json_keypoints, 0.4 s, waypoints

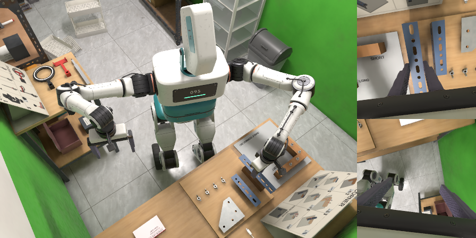R 350 -381 296, 0 0 -100, 0 -100 0, 128. L 494 222 105, 0 0 -100, 39 -92 0, 35. Base. Camera 880 -246 1312, -52 12 -84, 22 98 1
{"right": {"points": [349.8, -380.7, 415.8, 349.7, -306.7, 295.8, 349.7, -454.7, 295.7]}, "left": {"points": [493.6, 221.8, 224.7, 504.6, 196.0, 104.8, 483.0, 247.1, 104.6]}, "base": [0.0, 0.0, 0.000]}

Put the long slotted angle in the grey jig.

{"right": {"points": [349.5, -380.4, 416.0, 349.5, -306.4, 296.1, 349.5, -454.4, 296.0]}, "left": {"points": [459.5, 283.8, 254.5, 468.4, 262.5, 134.6, 450.7, 304.3, 134.4]}}
